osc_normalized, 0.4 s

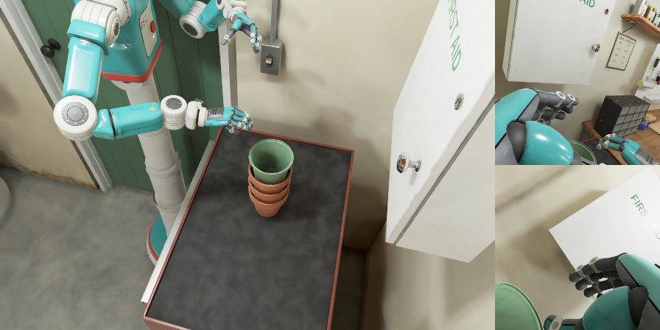R 363 -241 327, 69 4 -73, 72 12 68, 34, tips 10 9 82, 14 53 83, 3 53 83, -8 53 80, -19 55 72. L 335 -102 457, -19 -94 -28, -96 24 -14, 63, tips 10 8 81, 14 -69 82, 3 -70 83, -8 -70 80, -19 -69 68. Camera 470 -858 1015, -9 59 -80, 99 15 0

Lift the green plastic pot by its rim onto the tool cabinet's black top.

[0.079, 0.023, -0.042, 0.325, 0.176, -0.396, -0.06, 0.000, 0.000, 0.000, 0.000, 0.000, 0.000, 0.000, 0.000, 0.000, 0.000, 0.000, 0.000, 0.000, 0.000, 0.000, 0.000, 0.000, 0.000, 0.000, 0.000, 0.000, -1.00, 0.000, 0.000, 0.000, 0.000, 0.000, 0.000, 0.000, 0.000, 0.000, 0.000, 0.000, 0.000, 0.000, 0.000, 0.000]
